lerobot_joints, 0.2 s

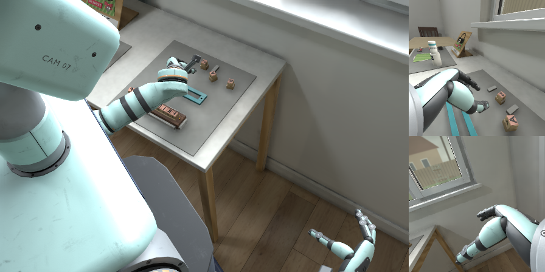R joints -10 55 -15 124 60 -17 64, 388 -211 163, 24 87 -43, 97 -24 6, 81, tips 13 -10 103, 18 89 104, 3 90 105. L joints -3 14 -2 110 -10 -91 154, 421 411 65, 71 16 -68, 22 -98 1, 17, tips 13 -19 104, 13 -60 105, 5 -36 62. Torso joints 288. Base. Camera 85 -278 832, 26 49 -84, 84 -55 -6
{"right_j1.pos": -10.0, "right_j2.pos": 54.6, "right_j3.pos": -15.4, "right_j4.pos": 123.8, "right_j5.pos": 60.3, "right_j6.pos": -16.7, "right_j7.pos": 63.5, "right_grip.pos": 100, "right_thumb_x.pos": 12.6, "right_thumb_y.pos": -10.3, "right_thumb_z.pos": 103.3, "right_index_x.pos": 17.8, "right_index_y.pos": 89.0, "right_index_z.pos": 104.3, "right_middle_x.pos": 3.4, "right_middle_y.pos": 89.6, "right_middle_z.pos": 105.3, "left_j1.pos": -3.0, "left_j2.pos": 14.1, "left_j3.pos": -2.5, "left_j4.pos": 110.2, "left_j5.pos": -10.2, "left_j6.pos": -90.8, "left_j7.pos": 153.7, "left_grip.pos": 21, "left_thumb_x.pos": 12.8, "left_thumb_y.pos": -18.8, "left_thumb_z.pos": 104.4, "left_index_x.pos": 13.1, "left_index_y.pos": -60.0, "left_index_z.pos": 105.3, "left_middle_x.pos": 5.3, "left_middle_y.pos": -36.4, "left_middle_z.pos": 62.1, "t1.pos": 288.0, "forward.pos": 0.0, "left.pos": 0.0, "turn_left.pos": 0.0}

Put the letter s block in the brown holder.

{"right_j1.pos": -10.1, "right_j2.pos": 54.6, "right_j3.pos": -15.4, "right_j4.pos": 123.8, "right_j5.pos": 60.3, "right_j6.pos": -16.7, "right_j7.pos": 63.5, "right_grip.pos": 100, "right_thumb_x.pos": 12.6, "right_thumb_y.pos": -10.3, "right_thumb_z.pos": 103.3, "right_index_x.pos": 17.8, "right_index_y.pos": 89.0, "right_index_z.pos": 104.3, "right_middle_x.pos": 3.4, "right_middle_y.pos": 89.6, "right_middle_z.pos": 105.3, "left_j1.pos": 5.9, "left_j2.pos": 6.7, "left_j3.pos": 0.8, "left_j4.pos": 99.0, "left_j5.pos": -19.5, "left_j6.pos": -95.7, "left_j7.pos": 163.1, "left_grip.pos": 21, "left_thumb_x.pos": 13.0, "left_thumb_y.pos": -19.4, "left_thumb_z.pos": 104.5, "left_index_x.pos": 13.0, "left_index_y.pos": -59.8, "left_index_z.pos": 105.2, "left_middle_x.pos": 5.2, "left_middle_y.pos": -36.5, "left_middle_z.pos": 62.2, "t1.pos": 288.2, "forward.pos": 0.0, "left.pos": -0.1, "turn_left.pos": 0.0}
